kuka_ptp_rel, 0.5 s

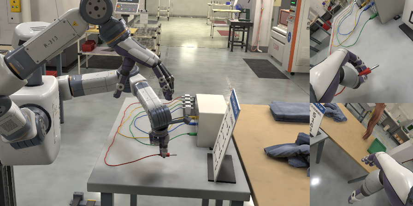R joints 12 124 22 79 121 -90 3, 401 -489 1312, 0 0 -100, 100 0 0, 96, tips 15 -12 123, 21 106 124, 4 106 125, -13 107 122, -28 104 102. L joints 101 2 -105 80 88 -112 162, 537 17 915, 8 0 -100, -6 -100 0, 10, tips 15 -34 124, 24 -59 125, 6 -59 125, -9 -41 58, -21 -40 53. Torso joints 612. Base. Camera 327 -1346 1562, 12 95 -30, 99 -11 3

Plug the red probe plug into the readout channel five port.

R: PTP_REL {A1 -0.01, A2 0.02, A3 0.03, A4 -0.24, A5 0.04, A6 -0.11, A7 -0.16}
L: PTP_REL {A1 7.53, A2 13.56, A3 -10.25, A4 9.70, A5 -0.11, A6 9.31, A7 -7.40}
L: GRIP(0.0)
L: SET_thumb({thumb_x -1.0, thumb_y -0.5, thumb_z 1.0})
L: SET_ring({ring_x -0.6, ring_y -2.4, ring_z -1.9})
L: SET_little({little_x -0.6, little_y -1.7, little_z -2.0})
SET_torso({t1 -0.9})
